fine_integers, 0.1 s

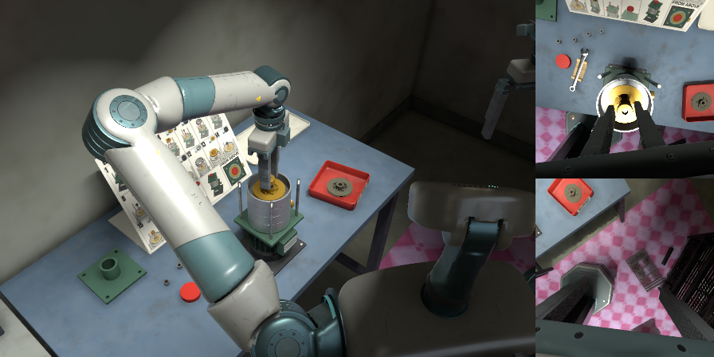R 455 -345 419, 1 0 -100, 0 -100 0, 128. L 533 194 269, 0 0 -100, 86 -52 0, 35. Base. Camera -313 318 1088, 71 -10 -69, -14 -99 0
45487,-34471,41862,31409,-3,88,12800,53290,19396,26872,27348,15410,-10,3509,0,0,0

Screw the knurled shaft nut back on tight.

45485,-34509,41845,31412,-4,90,12800,53317,19394,26904,23970,20266,4,9,-3,0,-1
